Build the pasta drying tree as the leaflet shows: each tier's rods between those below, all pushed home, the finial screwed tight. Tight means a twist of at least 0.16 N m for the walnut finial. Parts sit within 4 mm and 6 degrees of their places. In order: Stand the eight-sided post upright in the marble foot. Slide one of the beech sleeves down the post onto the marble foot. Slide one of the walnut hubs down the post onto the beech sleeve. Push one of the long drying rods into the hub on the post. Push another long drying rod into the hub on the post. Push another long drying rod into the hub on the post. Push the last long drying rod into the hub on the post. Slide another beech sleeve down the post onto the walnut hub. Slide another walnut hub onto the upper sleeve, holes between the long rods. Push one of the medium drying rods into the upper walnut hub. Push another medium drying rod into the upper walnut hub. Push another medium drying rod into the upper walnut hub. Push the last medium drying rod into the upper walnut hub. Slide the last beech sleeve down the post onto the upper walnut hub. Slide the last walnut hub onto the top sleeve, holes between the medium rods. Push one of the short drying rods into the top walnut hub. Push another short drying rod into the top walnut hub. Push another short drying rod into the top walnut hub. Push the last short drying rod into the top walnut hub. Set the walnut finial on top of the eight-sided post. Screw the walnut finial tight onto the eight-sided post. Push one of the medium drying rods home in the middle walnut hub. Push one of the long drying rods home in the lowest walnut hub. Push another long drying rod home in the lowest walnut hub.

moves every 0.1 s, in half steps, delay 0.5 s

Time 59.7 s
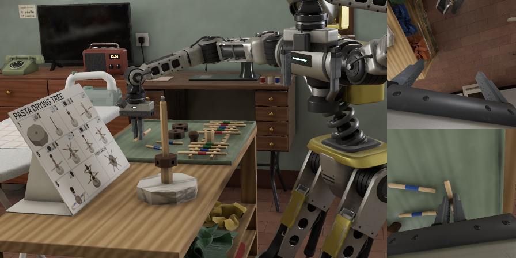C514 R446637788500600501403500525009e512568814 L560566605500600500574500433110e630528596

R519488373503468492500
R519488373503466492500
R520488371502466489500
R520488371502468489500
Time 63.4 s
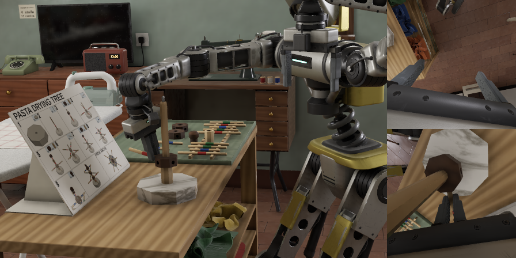C514 R467624677520597517426526438009e496567728 L560566605500600500574500433110e630528597

hold
hold
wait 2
R500496500
R492480502
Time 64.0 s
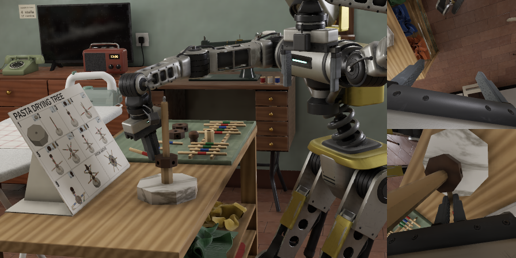C514 R467624677520597517426526438009e496567728 L560566605500600500574500433110e630528597

R483462503
R481452504
R482454505
R489472502
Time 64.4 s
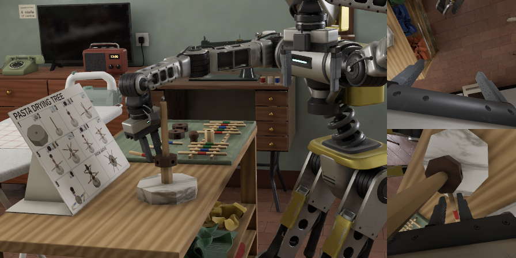C514 R467624677520597517426526438024e496567728 L560566605500600500574500433110e630528597

hold
hold
R499502504
R497506525497496498500
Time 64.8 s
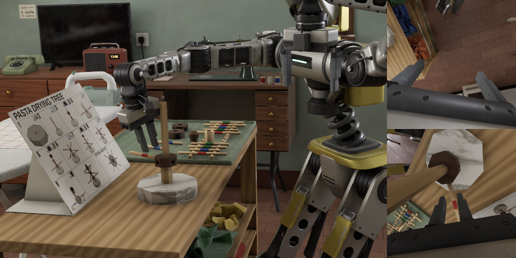C514 R464615678520597517426526437024e498562725 L560566605500600500574500433110e630528597

R497510551493490495500
R495514581488484492500
R499516601487480491500e464506633
R506518611485480490500e477508644
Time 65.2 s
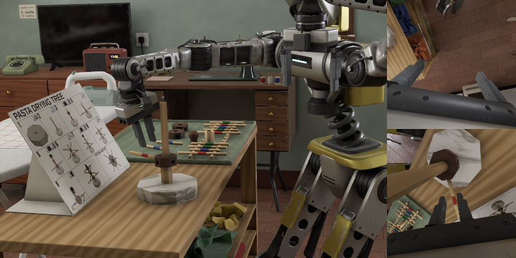C514 R463614678520597517426526438024e498562724 L560566605500600500574500433110e630528597

R514518614482478490500e492514640
R525522612482478490500e505520634
R536520610484478491505e518516629
R554520602484478491500e531514625
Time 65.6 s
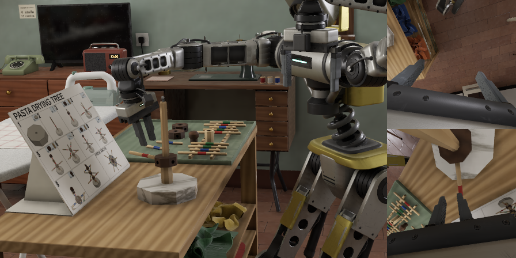C514 R462616691522597513433525430024e492563739 L560566605500600500574500433110e630528597

R566520594484476491500e541512618
R579522586484476491500e551512613
R587520579482478490500e558510603
R591518569484480491500e562502593
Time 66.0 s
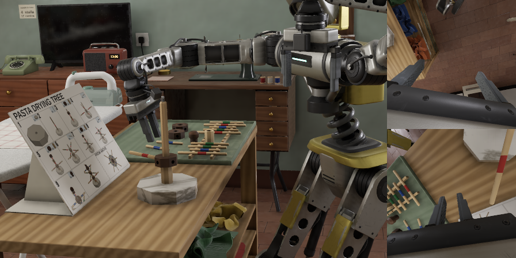C514 R466620714527596505447519417024e490565770 L560566605500600500574500433110e630528597

R586516559485480494500
R569512545486484495500
R549508531491490496500
R526504515495494497500
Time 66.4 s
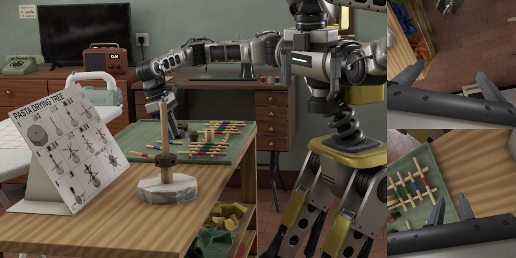C514 R481625734531595498463510408029e498568795 L560566605500600500574500433110e630528597

hold
hold
hold
R503524499
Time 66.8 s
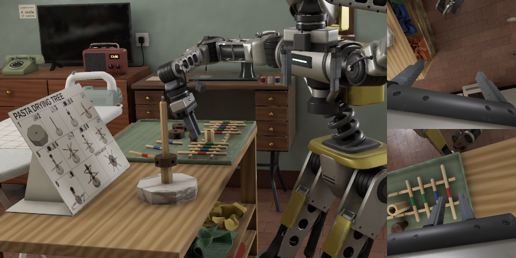C514 R499628746536593491475500403029e513568815 L560566605500600500574500433110e630528597

R508548498
R510558500
R508556498502500501500
R506546499
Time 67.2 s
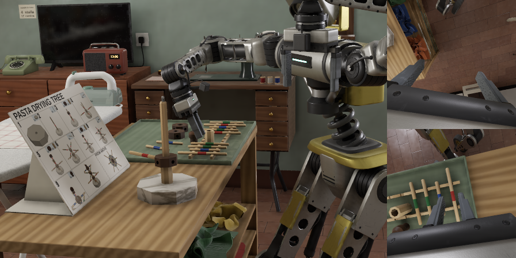C514 R500628747537593491477500403029e514568815 L560566605500600500574500433110e630528597

R503534499
R500518500
hold
hold
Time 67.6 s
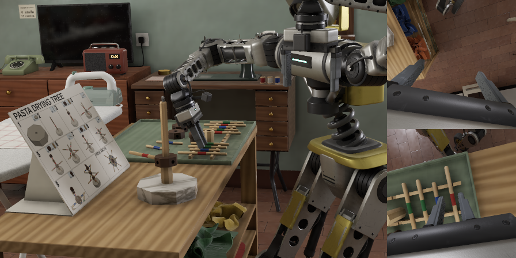C514 R501637747537593491477500403029e513570815 L560566605500600500574500433110e630528597

R500500500500498500471
hold
R500500500500500500500
hold
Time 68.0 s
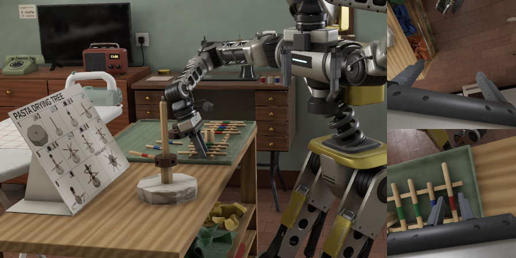C514 R502644747536593492477501403029e512573814 L560566605500600500574500433110e630528597

hold
hold
R501472498
R501442496500504500500
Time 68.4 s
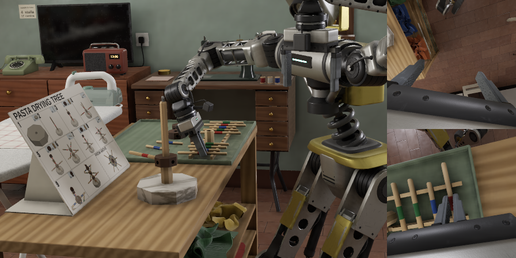C514 R502644747536593492477500403009e512573813 L560566605500600500574500433110e630528597

R501414484500512500500
R504400469501522498500
R504390455503532495500
R506386446503538495500e476470479
R506386441503542495500e472468474
R507386440505542493500e471466468
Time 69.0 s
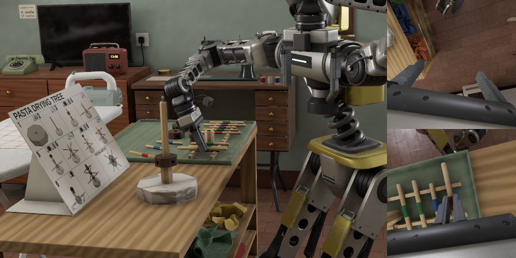C514 R502638746536593491476500403009e513571814 L560566605500600500574500433110e630528597

R507386440503542492500
R505386440503542492500
R505390443502540489500
R505396447502538489500
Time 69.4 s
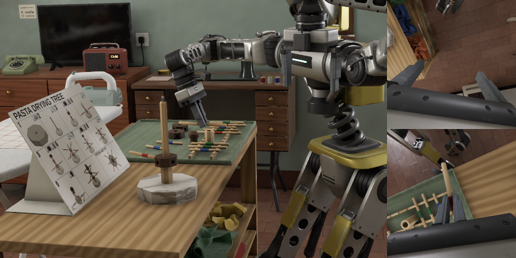C514 R503615738535592485456503410009e511566813 L560566605500600500574500433110e630528597

R505418457500530493500
R504442469501522496500e491468477
R501470484
hold
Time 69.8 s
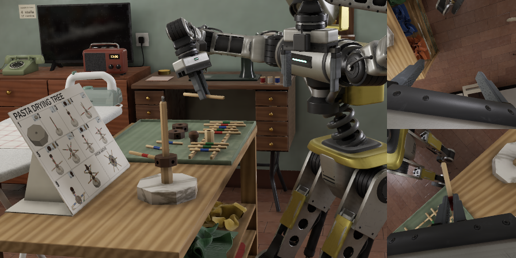C514 R504590725533592477430507429009e504559805 L560566605500600500574500433110e630528597

hold
hold
hold
hold
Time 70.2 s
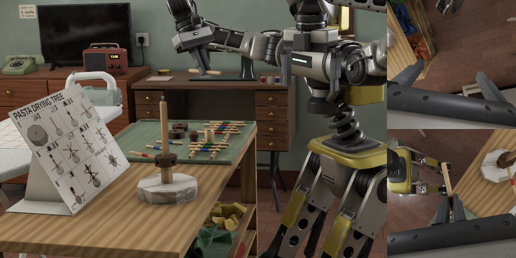C514 R505571716532590471416513447009e500550797 L560566605500600500574500433110e630528597

B500500502
B500500509
B500500519
B500500530
R499500497 B500500539
L503500499 B500500548
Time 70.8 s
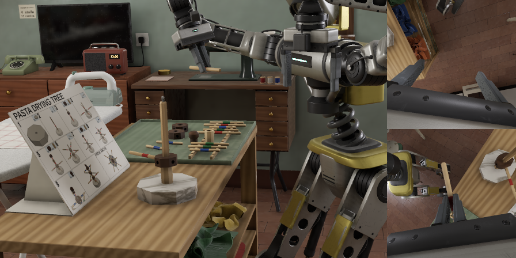C514 R505571715532590471416513447009e500550797 L560566605500600500574500433110e630528597

R501500498 B500500556
B500500563
B500500569
B500500574
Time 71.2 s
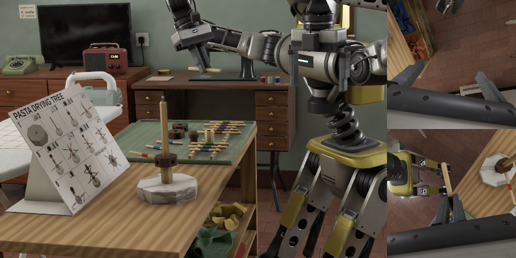C514 R505571711534590472419513443009e496550792 L566566603500600500577500437110e636528599

B500500578
B500500581
B500500582
B500500581
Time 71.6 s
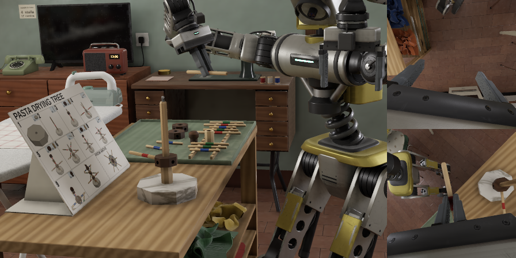C514 R507571696538590478429513430009e485550774 L585566600500600500587500450110e654528606

B500500579
B500500577
B500500573
B500500567
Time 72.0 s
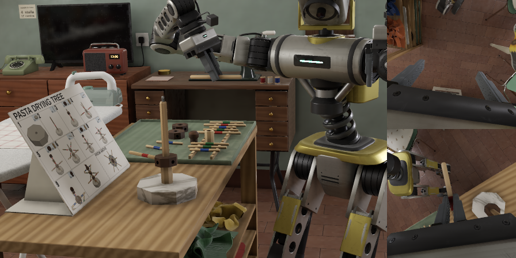C514 R513571676542590488447513416009e474550747 L611566600500600500596500471110e677528623

B500500560
B500500553
B500500545
B500500536
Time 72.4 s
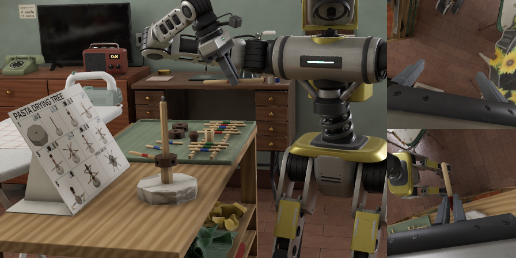C514 R525571657544590498469513406009e469550717 L637566607500600500600500495110e697528644

B500500526
L498500499 B500500516
R497500501 B501500506
L498500499 B508500501
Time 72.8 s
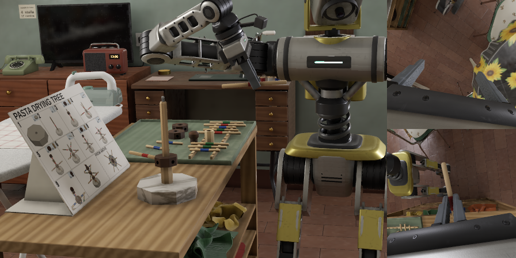C514 R536571645543590506486513402009e471550693 L656566616500600500599500513110e708528664

B520500499
B533500500
B545500500
B554500500
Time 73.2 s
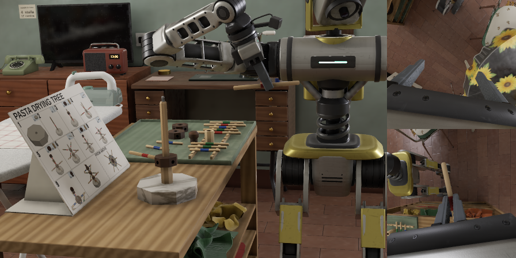C514 R542571640543590509495513401009e473550683 L664566621500600500598500521110e711528673

B560500500
B563500501
B564500501
B561500500
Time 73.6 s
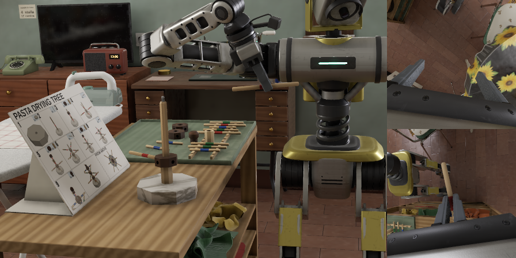C514 R540571633543590509495512401009e471550676 L662566614500600500598500521110e710528666

B555500500
B547500500
B537500500
R501498503500502500500 B524500500
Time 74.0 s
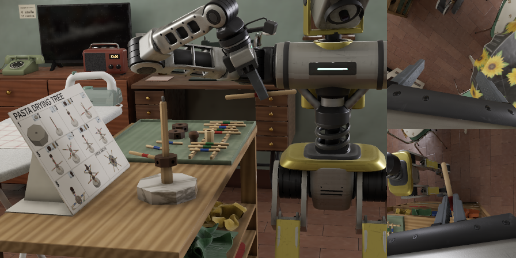C514 R534571605543590509495513401009e464550644 L656566586500600500598500522110e703528635

B511500500
B502500497
B499500492
B499500485
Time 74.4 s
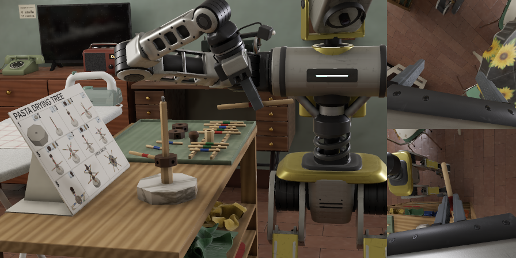C514 R530571584543590510495513401009e460550628 L652566566500600500598500522110e699528618

B500500478
L498500499 B501500471
B501500465
B500500458
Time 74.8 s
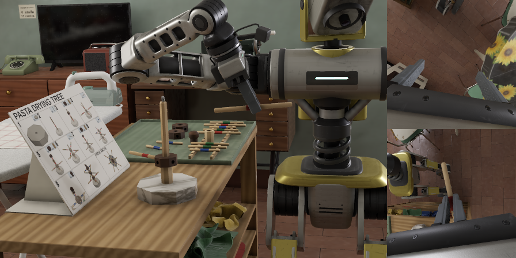C514 R528571578543590509494513401009e459550622 L650566560500600500598500521110e697528611

B500500452
R499500502 B500500447
L498500499 B500500442
B500500436
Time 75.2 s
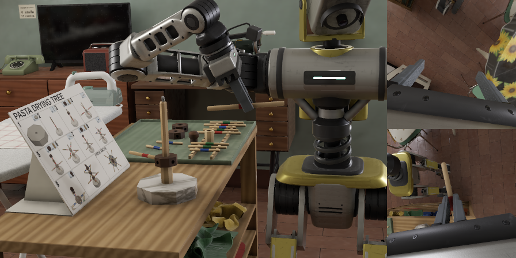C514 R524571582543590506488513402009e457550630 L644566556500600500599500515110e695528605

B500500432
B500500428
B500500424
B500500421
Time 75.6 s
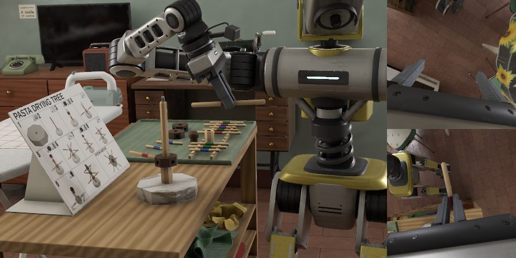C514 R515571591544590500474513404009e455550647 L630566548500600500600500501110e687528590

B500500419
B500500417
B500500415
B500500415
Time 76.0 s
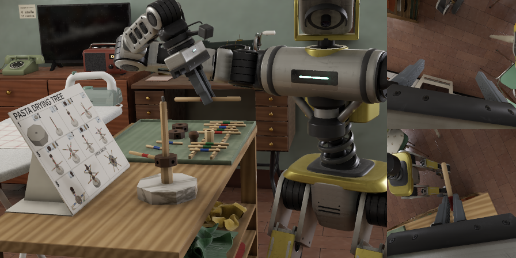C514 R502571608543590490453513413009e458550680 L605566540500600500598500479110e667527565

B500500415
B500500415
B500500415
B500500417
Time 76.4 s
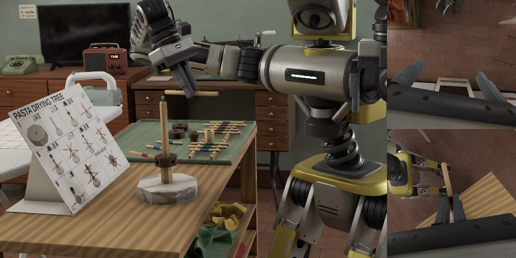C514 R495571626540590482436513425009e466550702 L581566538500600500591500458110e650527551

B500500419
L500500500 B500500421
B500500424
B500500428
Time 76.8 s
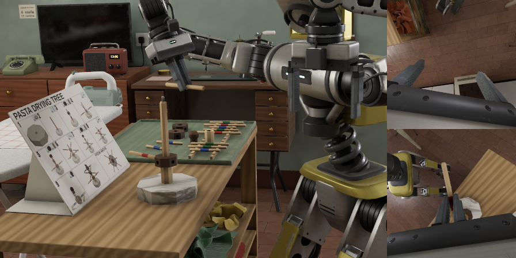C514 R491571649534590472419513443009e482550730 L552566542500600500577500437110e622527537

B500500433
B500500437
B500500442
B500500447
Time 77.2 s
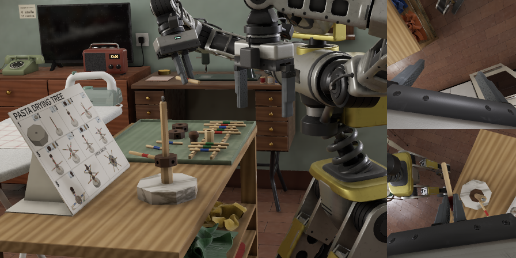C514 R494571674525590464406513468009e510550757 L523566554500600500557500418110e586527531

B500500453
B500500458
L501500498 B500500465
B500500472
